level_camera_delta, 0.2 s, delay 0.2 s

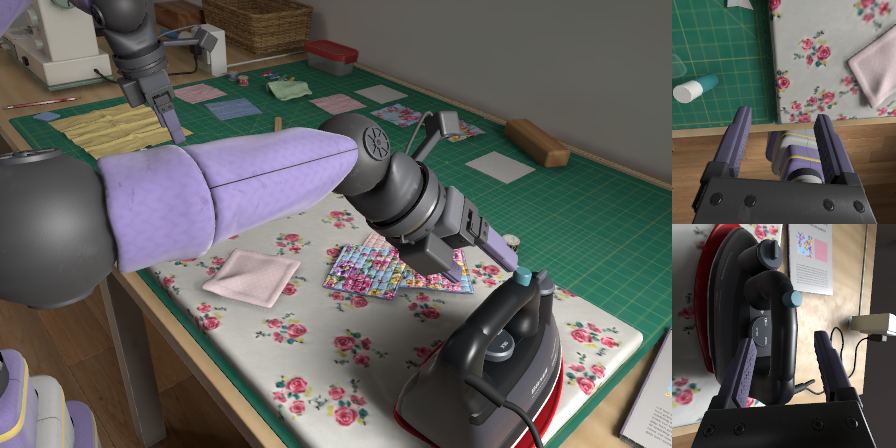R 149 309 411, 73 67 13, 65 -61 -45, 50. L -230 335 755, 22 97 13, 50 0 -86, 54. Camera 530, 3 55 84, 100 -5 0

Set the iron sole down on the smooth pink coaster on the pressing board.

R539537507500500500500 L501500500
